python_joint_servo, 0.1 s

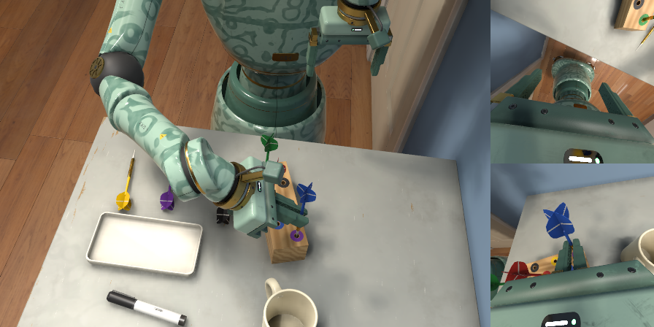R joints 70 20 -46 73 -115 89 -82, 617 -28 117, 1 78 -62, 100 -1 1, 6. L joints 162 11 -131 134 142 -48 96, 340 77 182, 0 0 -100, 0 -100 0, 110. Torso joints 207. Camera 1040 -156 818, -60 5 -80, 5 100 3
right.servo_j([1.220, 0.355, -0.796, 1.275, -2.014, 1.548, -1.429])
right.gripper.move(0.006)
left.servo_j([2.819, 0.185, -2.291, 2.347, 2.479, -0.839, 1.676])
left.gripper.move(0.110)
torso.move(0.207)

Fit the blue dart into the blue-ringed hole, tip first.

right.servo_j([1.220, 0.402, -0.775, 1.382, -2.030, 1.550, -1.319])
right.gripper.move(0.000)
